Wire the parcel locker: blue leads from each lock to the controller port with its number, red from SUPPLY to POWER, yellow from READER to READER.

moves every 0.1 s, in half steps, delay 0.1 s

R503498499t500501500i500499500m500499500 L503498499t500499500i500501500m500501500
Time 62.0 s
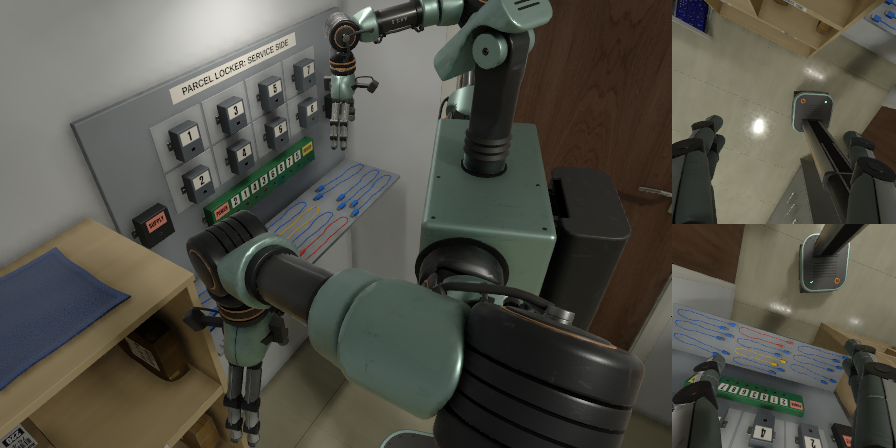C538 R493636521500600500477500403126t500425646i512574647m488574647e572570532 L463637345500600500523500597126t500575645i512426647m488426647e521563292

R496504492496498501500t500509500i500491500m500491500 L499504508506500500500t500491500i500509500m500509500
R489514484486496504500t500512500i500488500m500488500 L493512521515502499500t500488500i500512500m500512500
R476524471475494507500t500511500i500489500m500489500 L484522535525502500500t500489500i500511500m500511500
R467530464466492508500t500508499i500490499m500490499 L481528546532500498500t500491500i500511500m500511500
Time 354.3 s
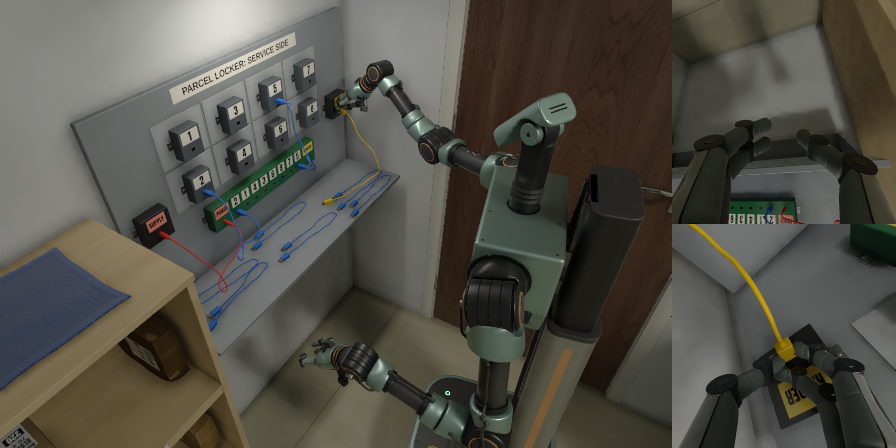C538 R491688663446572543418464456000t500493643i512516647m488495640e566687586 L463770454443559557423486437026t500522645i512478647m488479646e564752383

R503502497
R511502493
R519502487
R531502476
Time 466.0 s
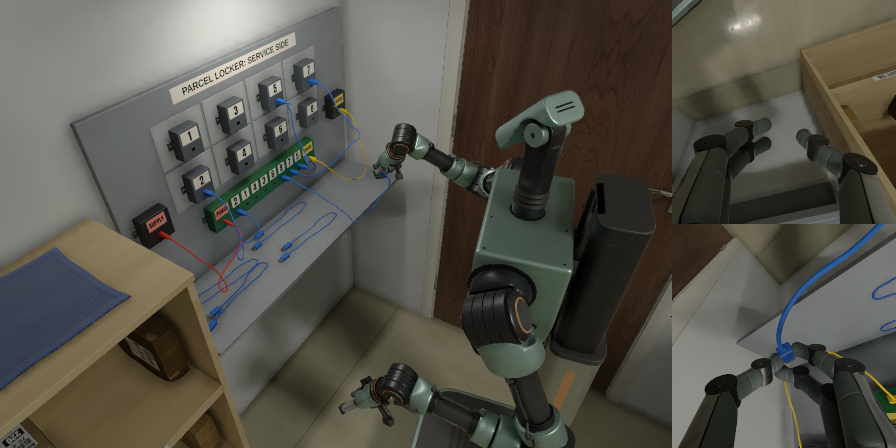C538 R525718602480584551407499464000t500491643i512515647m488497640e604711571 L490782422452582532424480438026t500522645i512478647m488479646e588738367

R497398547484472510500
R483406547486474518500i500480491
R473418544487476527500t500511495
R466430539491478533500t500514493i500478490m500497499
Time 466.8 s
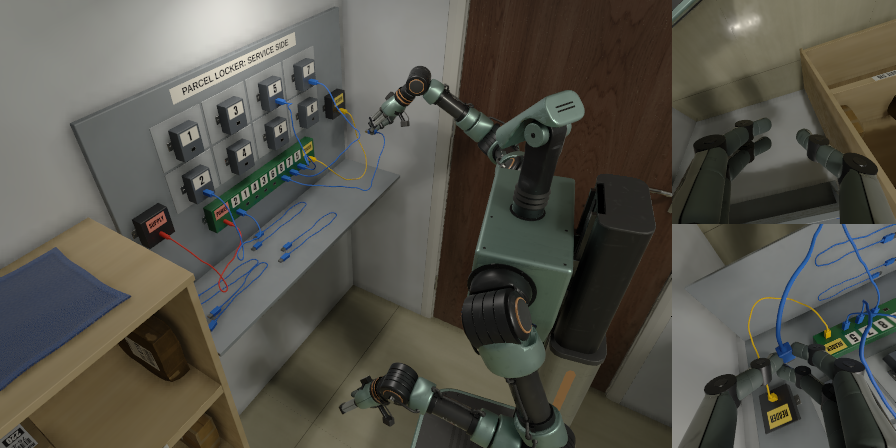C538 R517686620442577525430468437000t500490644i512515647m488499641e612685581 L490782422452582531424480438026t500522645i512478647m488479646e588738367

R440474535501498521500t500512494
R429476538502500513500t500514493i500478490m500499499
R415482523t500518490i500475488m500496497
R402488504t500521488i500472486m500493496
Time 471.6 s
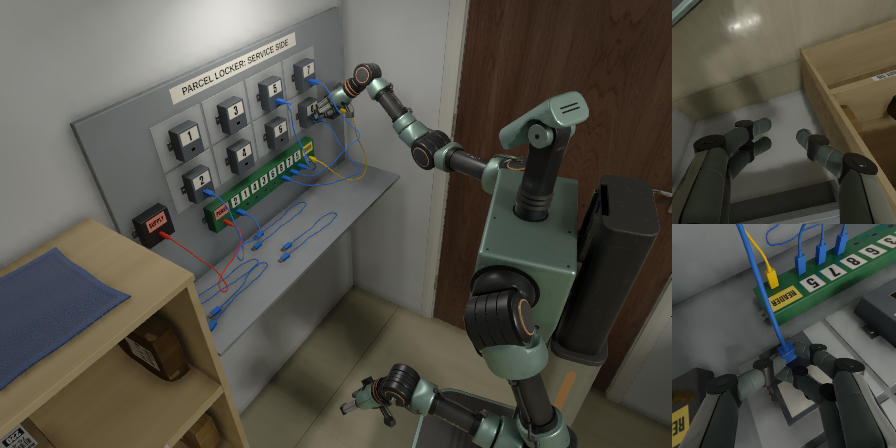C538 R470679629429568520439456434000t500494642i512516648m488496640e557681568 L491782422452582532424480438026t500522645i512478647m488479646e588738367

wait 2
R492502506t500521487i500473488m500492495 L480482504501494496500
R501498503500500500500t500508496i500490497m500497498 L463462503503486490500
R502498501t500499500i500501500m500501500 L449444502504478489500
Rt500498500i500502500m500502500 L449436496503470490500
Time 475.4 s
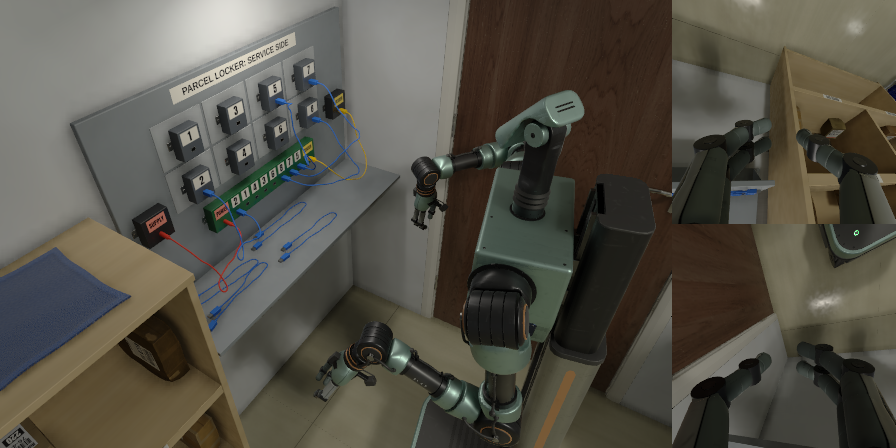C538 R560752568511597520432523430027t500477645i512522647m488521646e630691575 L472759421443582508473491404026t500522645i512478647m488479646e572747391

R555566421480494489500
R553564422479494493500
R551566420480492496500
R549566419482492496500
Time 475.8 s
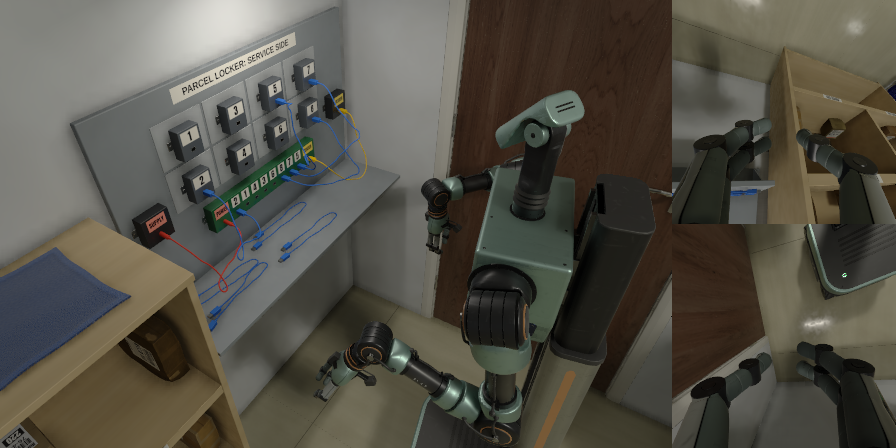C538 R571766551518598507437517425027t500477645i512522647m488521646e638704566 L472759421443582508473491404026t500522645i512478647m488479646e572747391

R548566417484490499500
R548564417487490500500
R551564416489490501500
R553560414492492499500
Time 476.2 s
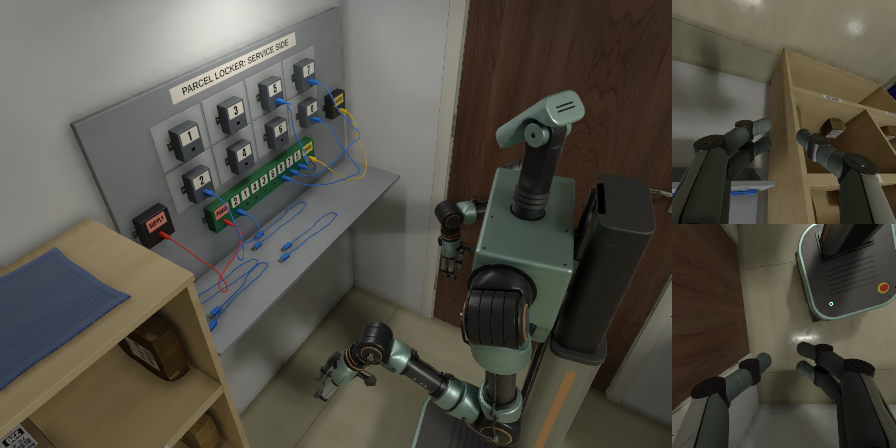C538 R581780535518598497442509419027t500477645i512522647m488521646e649720543 L472759421443582508473491404026t500522645i512478647m488479646e572747391

R559552414494492494500
R563542417497492491500
R554530431499492491500
R540522448500494494500
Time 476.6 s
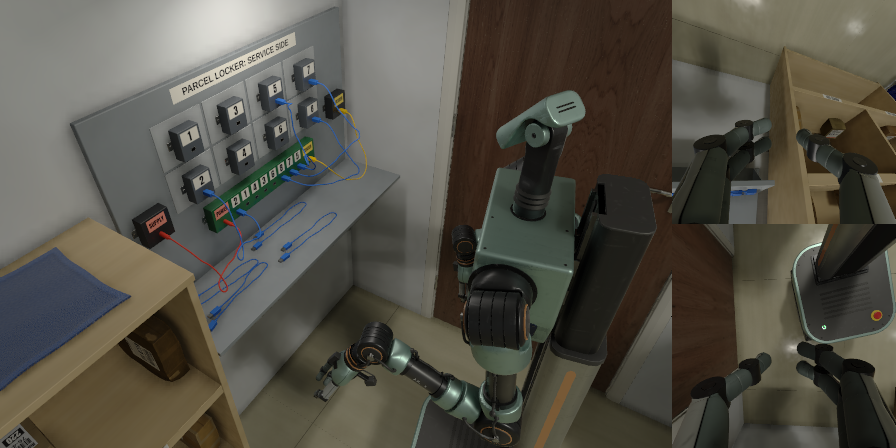C538 R593791517522597493447506415027t500477645i512522647m488521646e657727506 L472759420443582508473491404026t500522645i512478647m488479646e572747391

R519510475
R508504490
hold
hold
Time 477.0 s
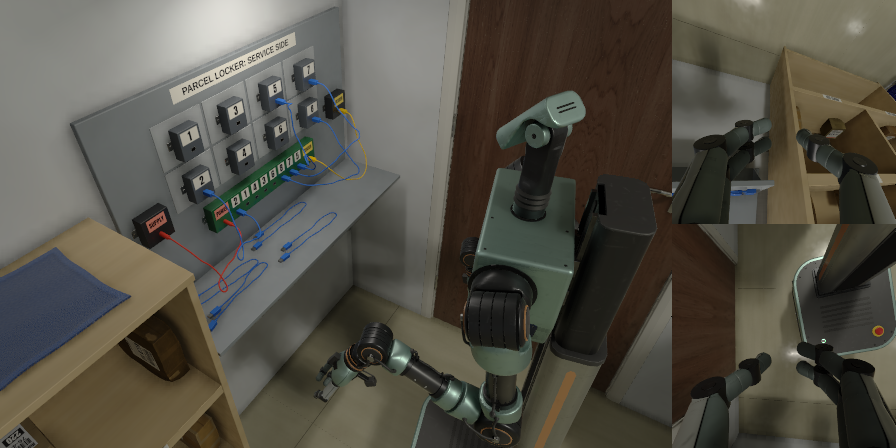C538 R598794510525597494450508414027t500477645i512522647m488521646e658725489 L472759420443582509473491404026t500522645i512478647m488479646e572747391

hold
hold
R500500500
R497502501
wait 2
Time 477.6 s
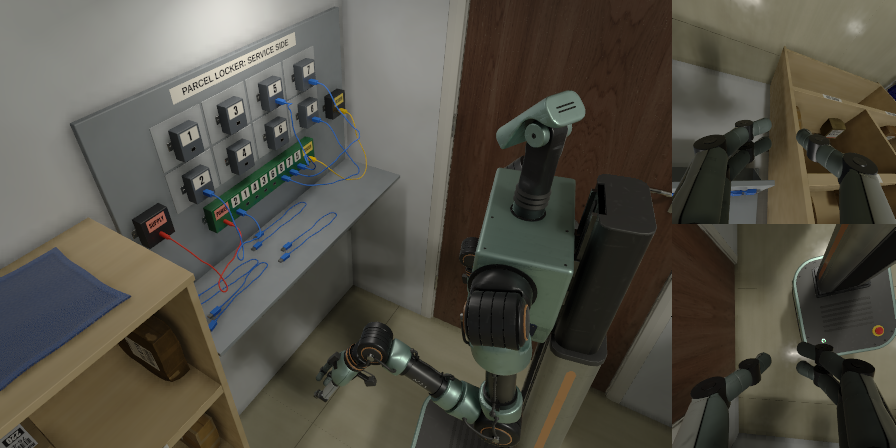C538 R598794510525597494450508414027t500477645i512522647m488521646e658725489 L472759420443582509473491404026t500522645i512478647m488479646e572747391

hold
B501497496
B502487486
B504473470
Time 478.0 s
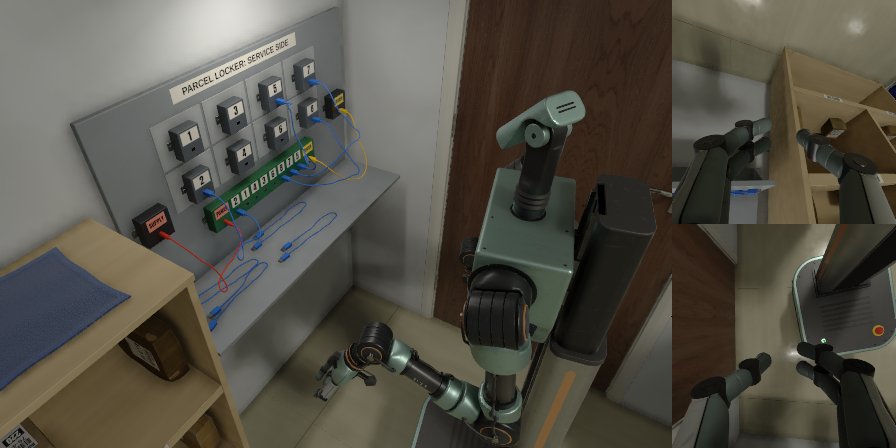C538 R598794511525597494449508414027t500477645i512522647m488521646e658725489 L472760422443582509472491404026t500522645i512478647m488479646e572747391

L502498507500498500500 B506459455
B508449443
B509440433
B509436429
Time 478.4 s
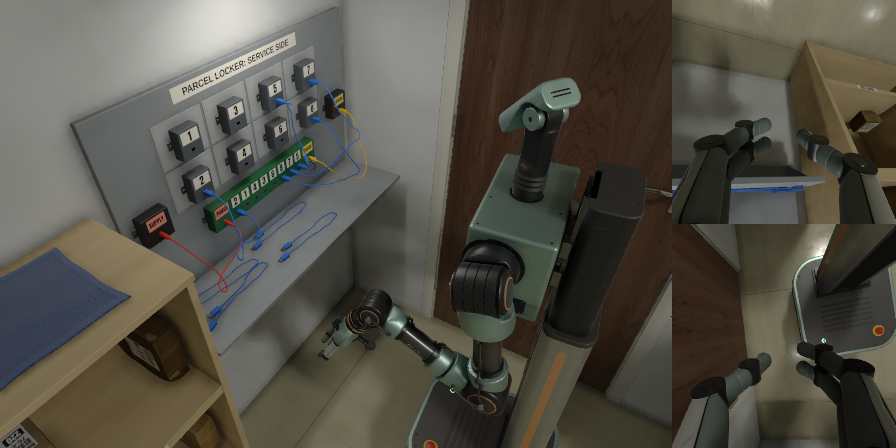C538 R612794527524597491438508422027t500477645i512522647m488521646e667725497 L475760456445582517460492409026t500522645i512478647m488479646e570747409

L501498498 B508436428
B508441433
B507447439
B506458452
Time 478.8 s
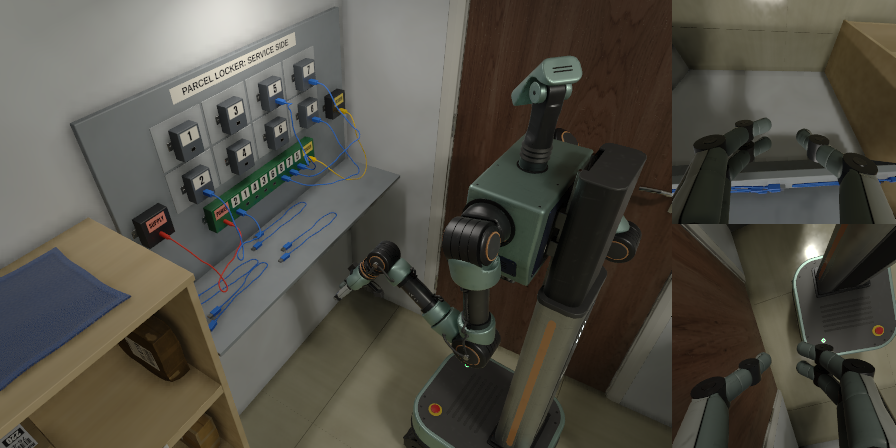C538 R636794547521597486424507436027t500477645i512522647m488521646e683725506 L487759505449582527443491418026t500522645i512478647m488479646e571747440

B504471467
B502486483
hold
hold
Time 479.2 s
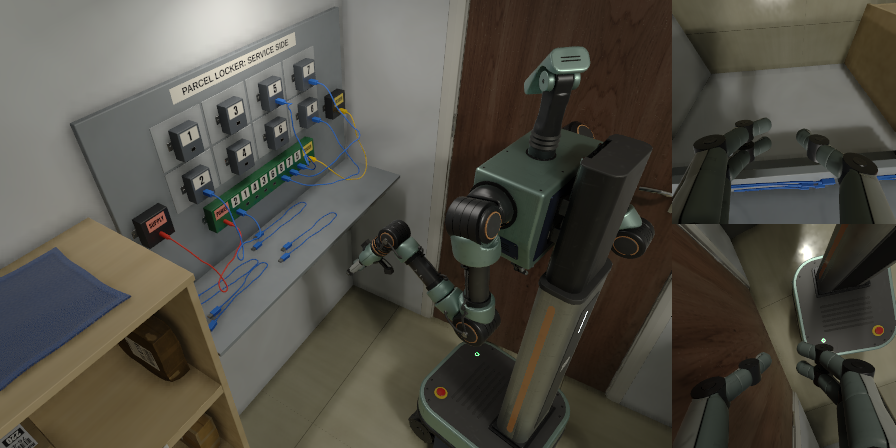C538 R648795554520597484419507442027t500477645i512522647m488521646e693725510 L496759524451582531437491423026t500522645i512478647m488479646e574747455

hold
hold
R503500503
hold
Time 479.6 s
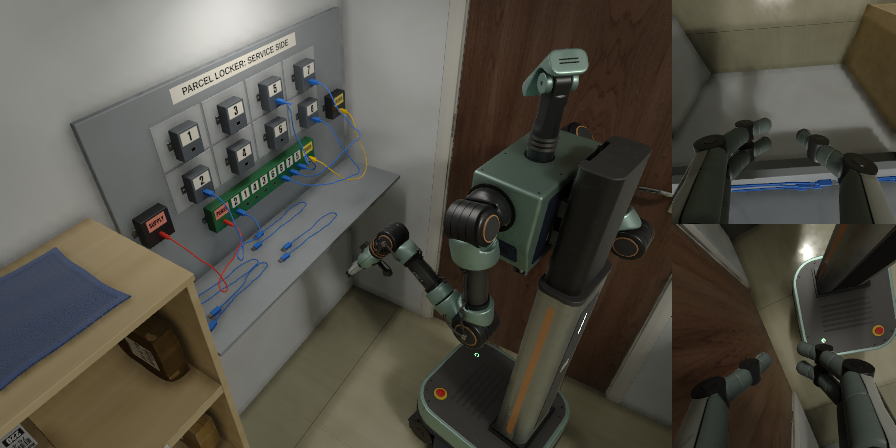C538 R647794553520597484419508442027t500477645i512522647m488521646e692725509 L495760523452582531436492423026t500522645i512478647m488479646e574747455

hold
hold
L490490497502490501500
L480478498506480502500
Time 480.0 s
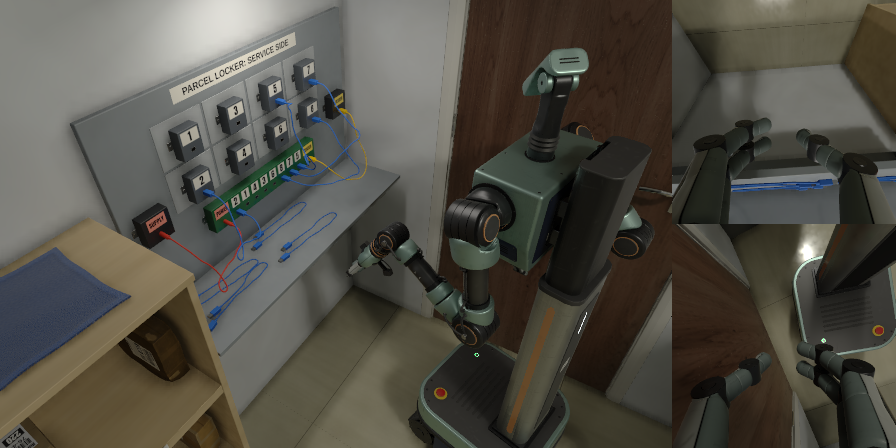C538 R647794553520597484419508442027t500477645i512522647m488521646e693725510 L495759523452582531437492423026t500522645i512478647m488479646e574747455

L468468496508472502500
L462464494510466503500
L456460492509462505500
L454460491508462507500
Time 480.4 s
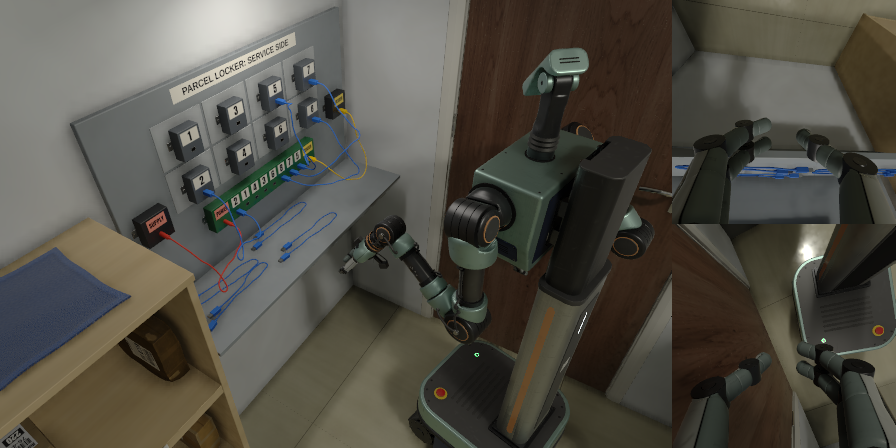C538 R647794553520597484419508442027t500477645i512522647m488521646e693725510 L488753522444579525455496411026t500522645i512478647m488479646e569748459

L452460493508462507500
L447464495508460507500
L438468503508460509500
L429474511506460508500
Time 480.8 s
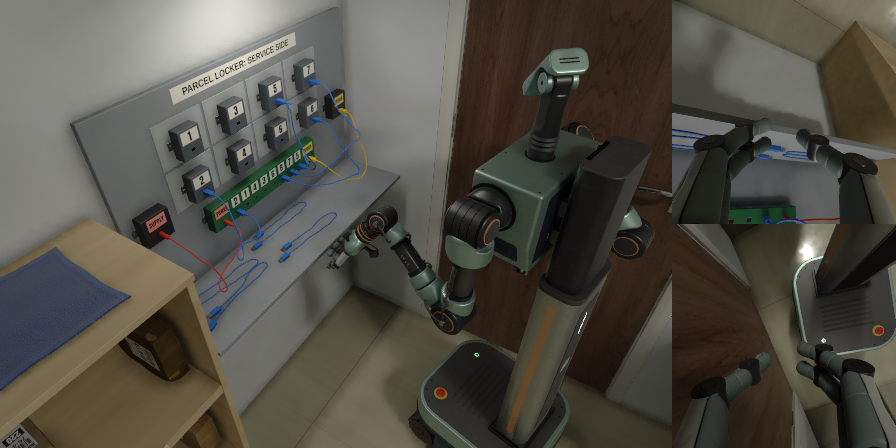C538 R647794553520597484419508442027t500477645i512522647m488521646e693725510 L477745521435575512481500402026t500522645i512478647m488479646e562748467

L419482524506462508500
L409490535508462507500
L405496547508464507500
L402498554511464506500
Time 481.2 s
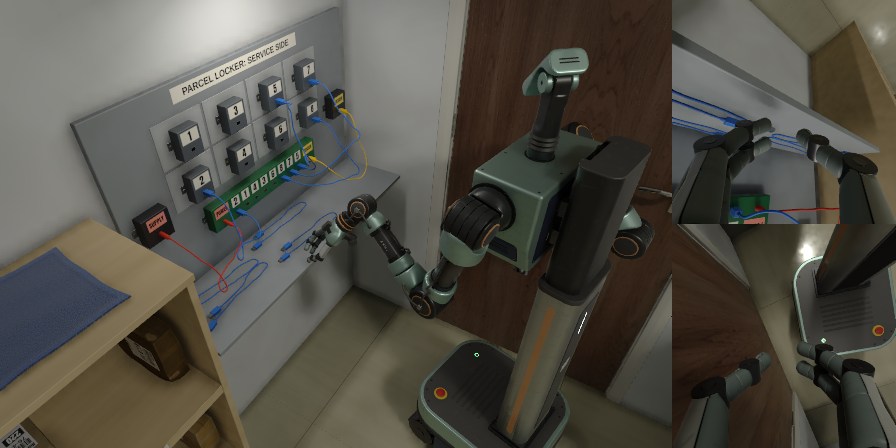C538 R647794553520597484419507442027t500477645i512522647m488521646e693725510 L460742526430572497508505400026t500522645i512478647m488479646e548745479

L404500563513466506500
L406500564513468504500
L409498565515468505500
L414496563517470506500
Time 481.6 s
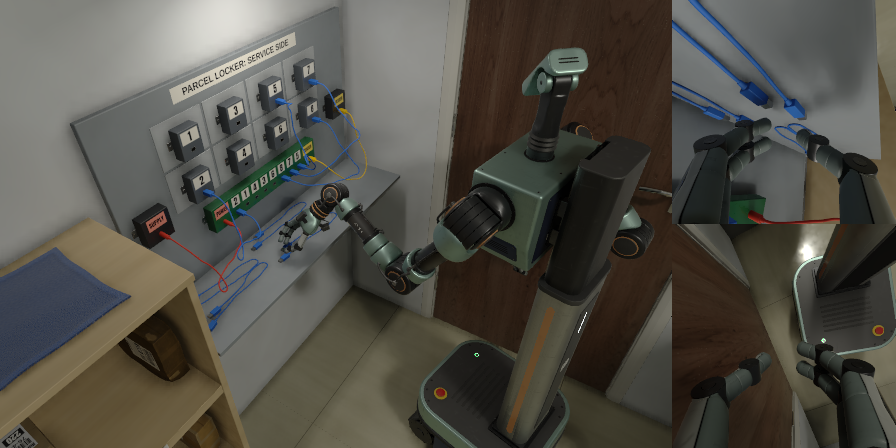C538 R647794554520597484419508442027t500477645i512522647m488521646e693725510 L440742539430570486532513406026t500522645i512478647m488479646e533736493

L425498556515474505500
L437498545513478504500
L452500533511482504500
L463504522510488503500
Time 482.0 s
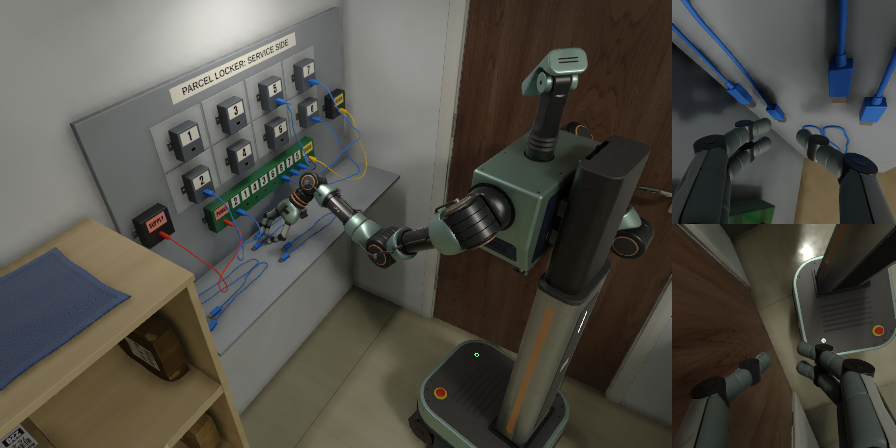C538 R647794554520597484419508442027t500477645i512522647m488521646e693725510 L425742549431570479549523416026t500522645i512478647m488479646e520721505

L475506511508494502500
L484506503504496501500
L494504500
hold
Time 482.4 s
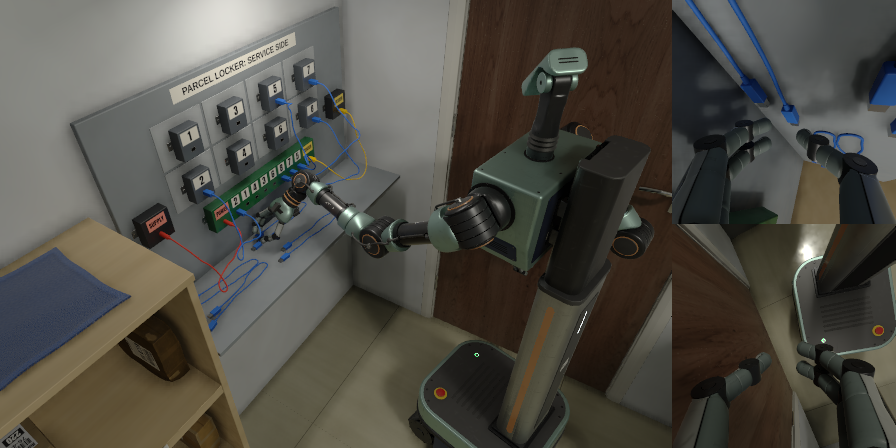C538 R647794553520597484419508442027t500477645i512522647m488521646e693725510 L420744552432570478553527420026t500522645i512478647m488479646e516714509

hold
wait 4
L503496499
hold
hold
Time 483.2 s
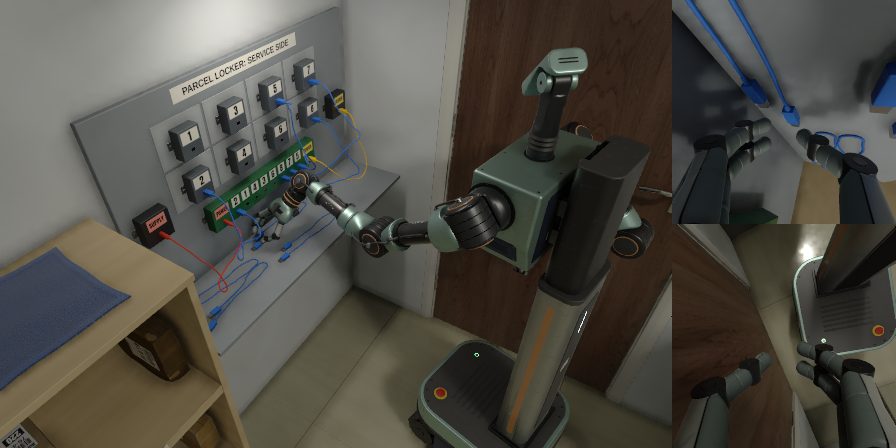C538 R647794553520597484419508442027t500477645i512522647m488521646e693725510 L420744552432570478553527419026t500522645i512478647m488479646e516714509

hold
L494506494500494500500t500501500m500499500
L486516491500488500500
L481520487500484500500
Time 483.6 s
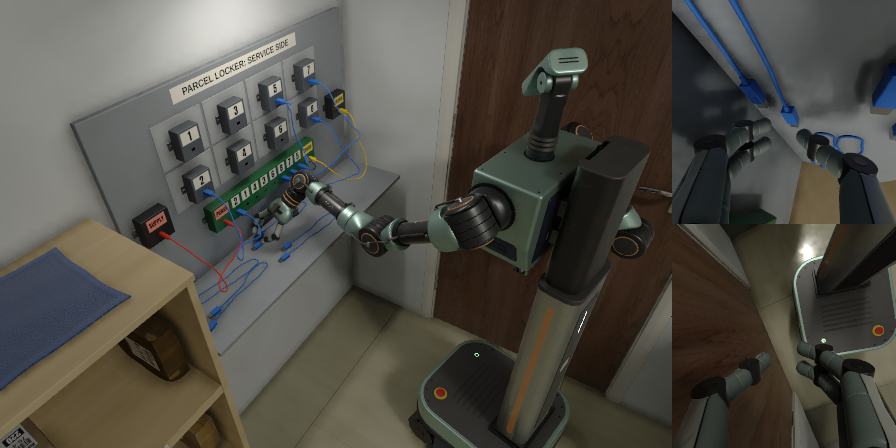C538 R647794553520597484419508442027t500477645i512522647m488521646e693725510 L419745551432570476555526421027t500523645i512478647m488479646e515714509

L485522489500484500500
L490522492t500495499i500504499m500504499
L497522497t500498500i500503500m500503500
L501514496t500496500i500504500m500504500
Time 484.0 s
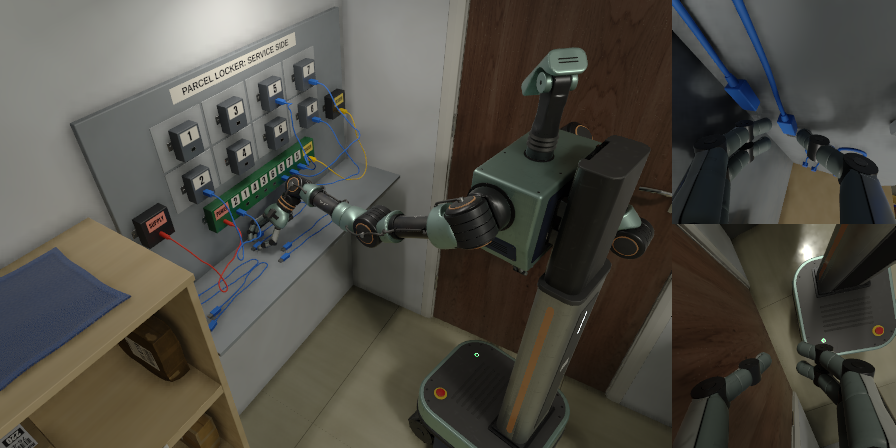C538 R647794554520597484419508442027t500477645i512522647m488521646e693725510 L416750550435570470562526426024t500521645i512480646m488479646e512707511

L503512499t500491497i500508498m500507498
Lt500478491i500518493m500517494
Lt500475488i500521491m500520492
L503508499t500473484i500525488m500522490
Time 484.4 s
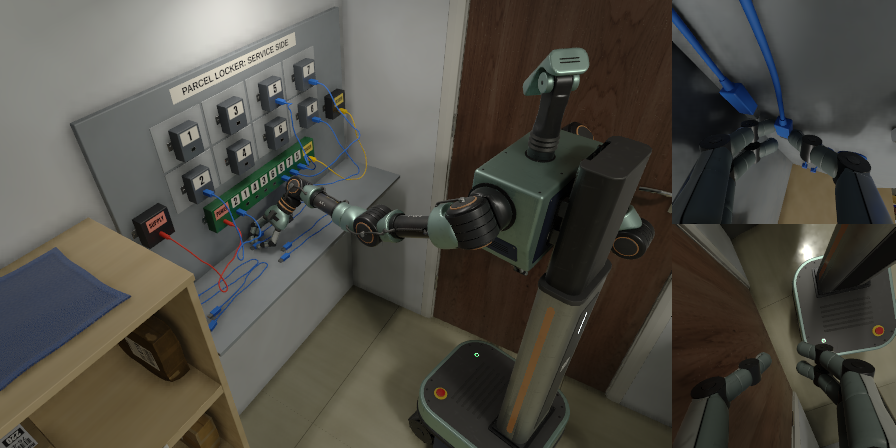C538 R647794553520597484419507442027t500477645i512522647m488521646e693725510 L416751549434569470562527426006t500511642i512485645m488490643e511706511

L503506499t500476485i500525488m500514493
L503496499t500476485i500529487m500510496
L503486499t500476486m500507497
L505470497500500500500t500479488i500529487m500506498
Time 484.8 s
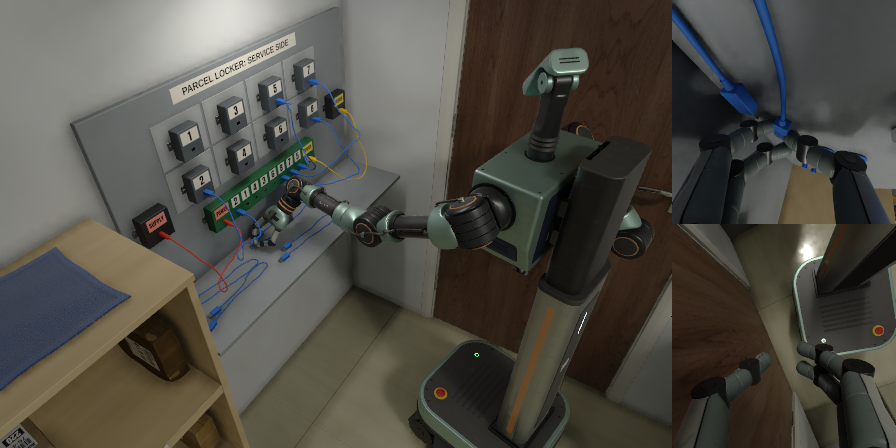C538 R647794553520597484419508442027t500477645i512522647m488521646e693725510 L416750549435570471562527426000t500508641i512484645m488502638e511706511

L508462494t500484492i500526489m500502500
L508472494t500490496i500522491m500498502
Lt500494498i500518493m500494503
hold
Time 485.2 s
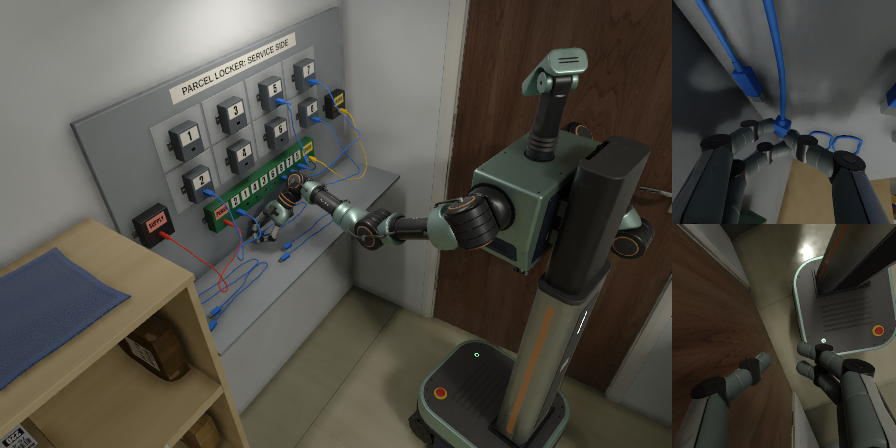C538 R647794553520597484419508442027t500477645i512522647m488521646e693725510 L417745549434570471562527426000t500509642i512484646m488501640e512709510

Li500517494m500496502
Lt500489496i500517494m500500501
L505494497
L520486498499508502500
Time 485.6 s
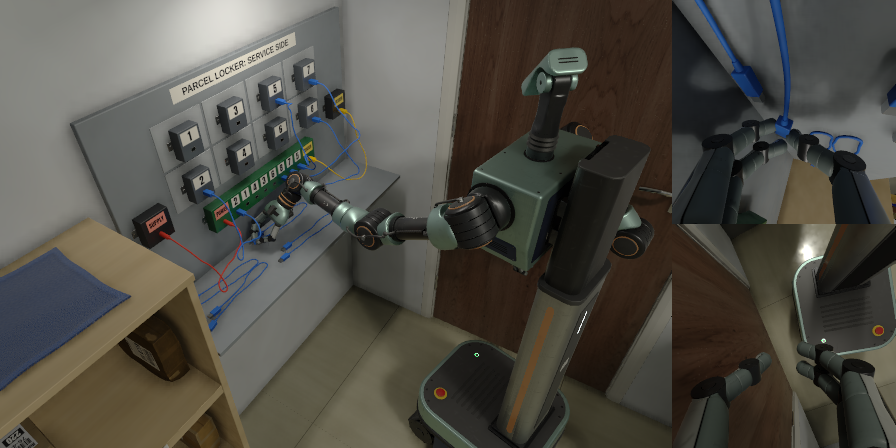C538 R647794553520597484419508442027t500477645i512522647m488521646e693725510 L417745549434570471562527426003t500511644i512485646m488497642e512709510

L537480497497516501500t500488494i500518493m500502499
L543478497497526503500
L539478498496532505500t500484492i500522491m500504498
L535482497496536507500t500486494i500520492m500503499
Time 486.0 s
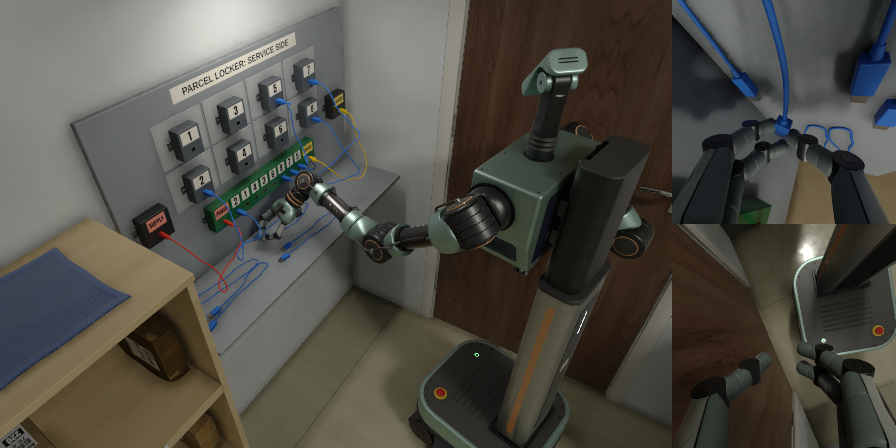C538 R647794553520597484419508442027t500477645i512522647m488521646e693725510 L424742549430568479550527418001t500510644i512485647m488498642e518718507

L530484497498538508500t500488495i500519493m500501500
L528484497500540506500t500489495
L527482494503538505500
L527480494507538504500
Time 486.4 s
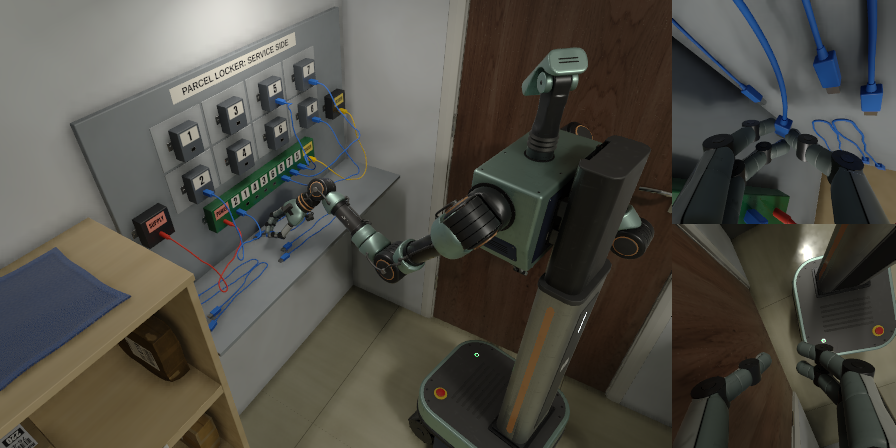C538 R647794553520597484419508442027t500477645i512522647m488521646e693725510 L430738549424565499525527407001t500510644i512485647m488499642e525729498

L527478496512536502500
L526478498515536501500
L527480502515536499500
L525482502515536499500
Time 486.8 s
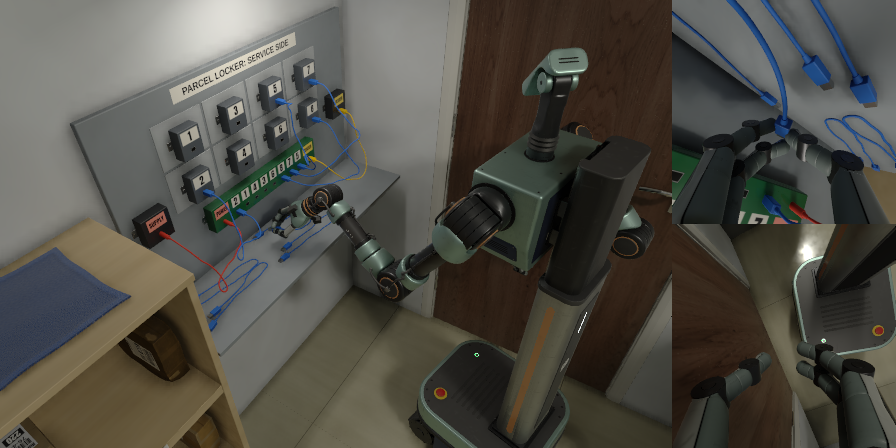C538 R647794553520597484419508442027t500477645i512522647m488521646e693725510 L435734549426563524500535406001t500510644i512485647m488499642e526736486

L522480503517536499500t500486493i500521491m500502499
L521478500519534500500
L521478500520534502500
L522476503522534503500t500487494i500520492m500501500
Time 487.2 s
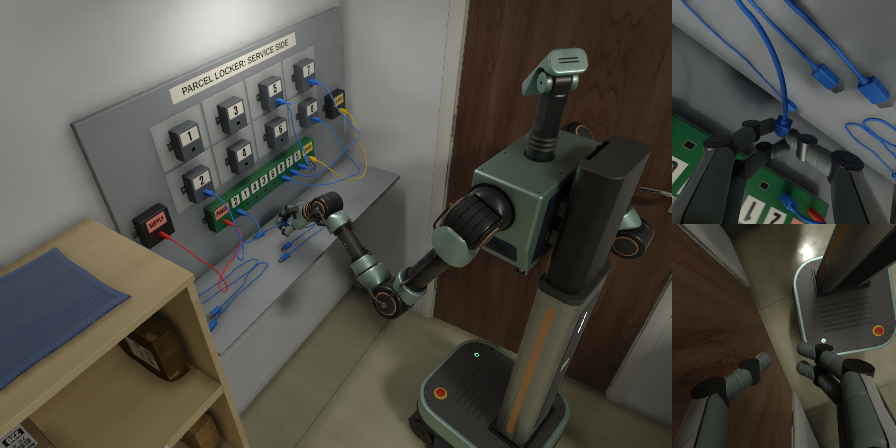C538 R647794553520597484419508442027t500477645i512522647m488521646e693725510 L440730550435558549477546414001t500510644i512485647m488500642e522737472

L523470506520534504500t500485492i500522490m500502498
L531456514508532502500t500487493i500521491m500501499
L537446523494530500500t500487494i500520492
L536442533480526496500t500489495m500499501
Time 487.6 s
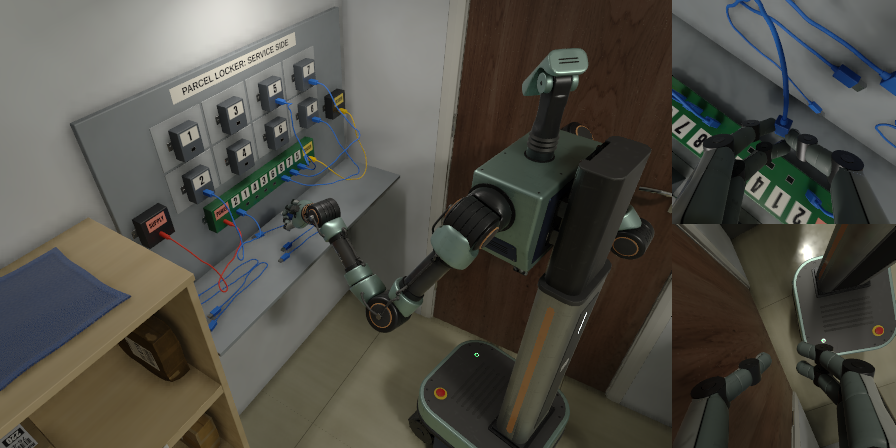C538 R647794553520597484419508442027t500477645i512522647m488521646e693725510 L445723553447552567458553426000t500510644i512485647m488500641e517734458

L527446540473522493500
L504458558477516494500t500487493i500521491m500501499
L481470572484512497500t500488494i500519492m500500499
L473482565492506498500
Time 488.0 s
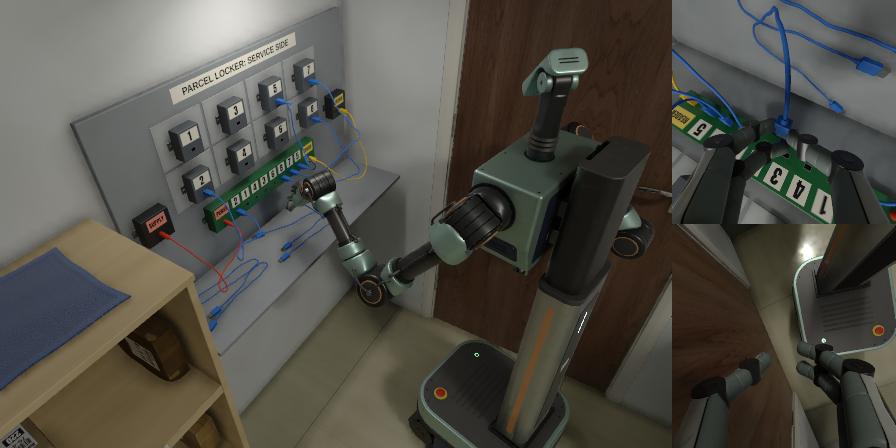C538 R647794553520597484419508442027t500477645i512522647m488521646e693725510 L449714563459564565449543425001t500510644i512485647m488500642e512729476

L474490546t500485492i500522490m500503499
L480496529500500500500t500485493i500522491m500503500
L484496522t500489495i500519492m500500501
L486496517
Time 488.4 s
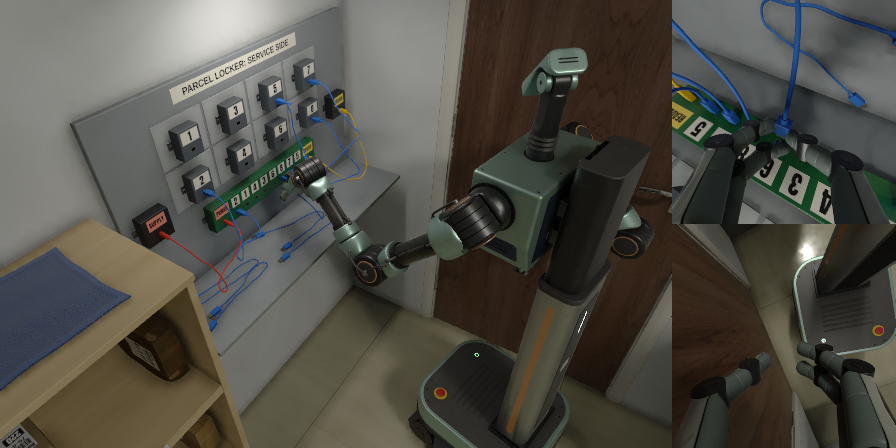C538 R647794553520597484419508442027t500477645i512522647m488521646e693725510 L444713572461566564448541425000t500510644i512485647m488500642e511723489

L490498511
hold
hold
hold
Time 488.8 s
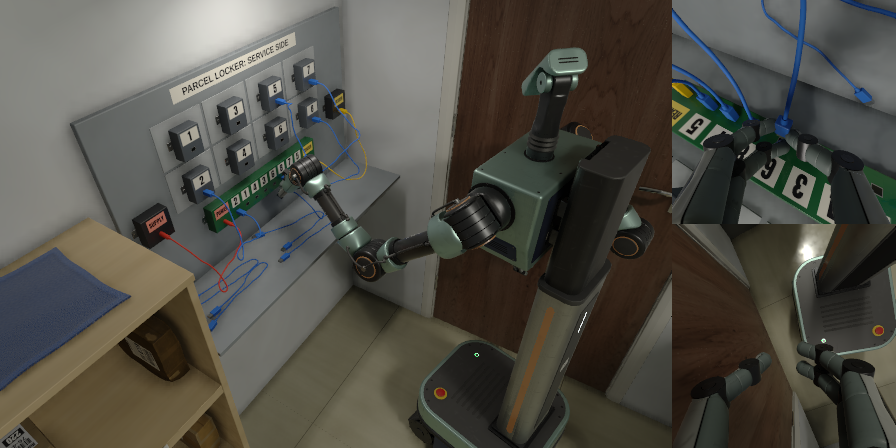C538 R647794553520597484419508442027t500477645i512522647m488521646e693725510 L442713575460566564448541425001t500510644i512485647m488499642e510721492

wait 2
L495496503499500502500
L487496506499500504500
L484494510
L482494509499498504500
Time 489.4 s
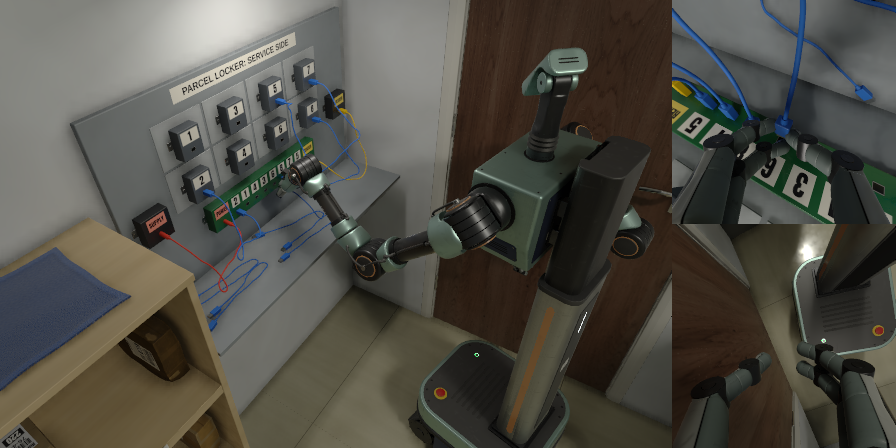C538 R647794553520597484419508442027t500477645i512522647m488521646e693725510 L440712575460566564447540425001t500510644i512485647m488499642e510721493

L485494508
L490496505
L492498504
L492498506
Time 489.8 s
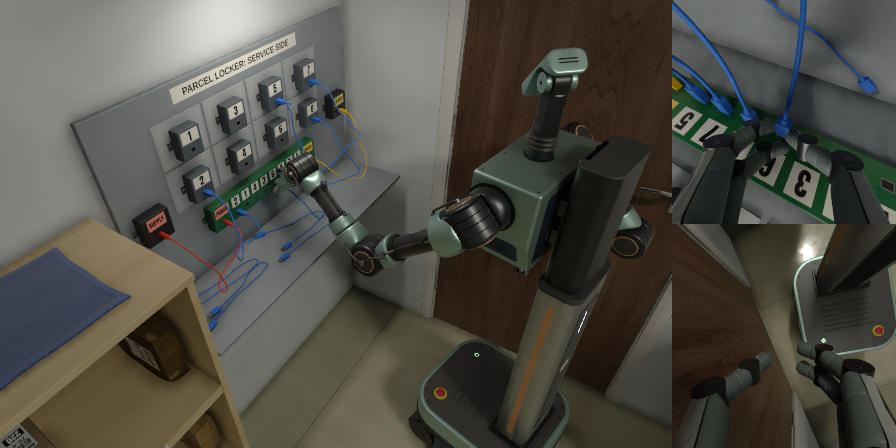C538 R647794553520597484419508442027t500477645i512522647m488521646e693725510 L437712577458566563447539424001t500510644i512485647m488499642e509718495

L494498506
L494498504
Lt500485492i500522490m500503498
Lt500481490i500525489m500506497
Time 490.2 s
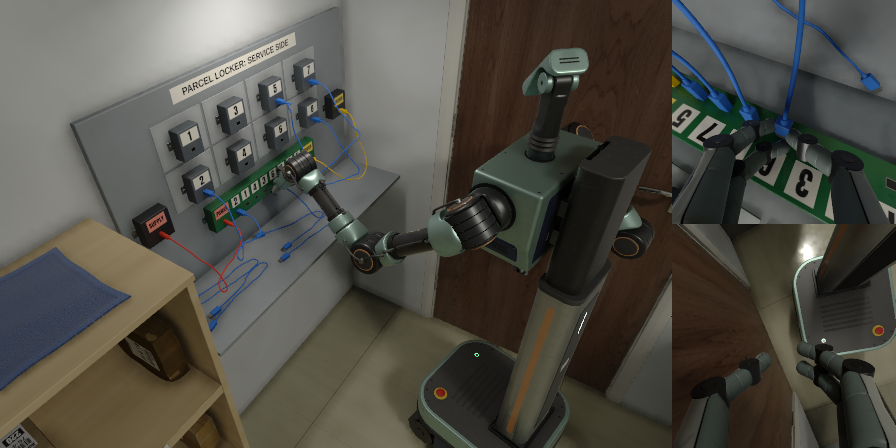C538 R647794553520597484419508442027t500477645i512522647m488521646e693725510 L436712578458565563447539425001t500510644i512485647m488499642e509717496

Lt500478487i500527487m500508495
Lt500476486i500530485m500509495
Lt500473483i500532483m500510494
Lt500472482i500534482m500510494
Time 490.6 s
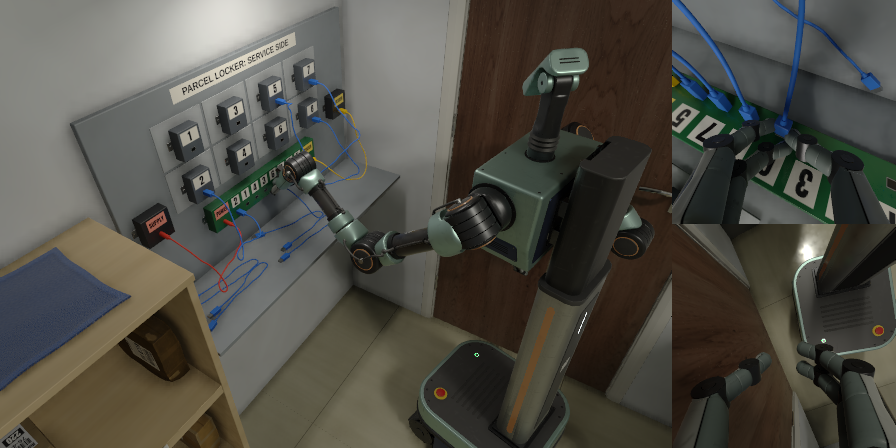C538 R647794553520597484419508442027t500477645i512522647m488521646e693725510 L436712578458565563447539425000t500509643i512485647m488502640e508717496

Lm500510494
L494502504
L491502508
L488502511
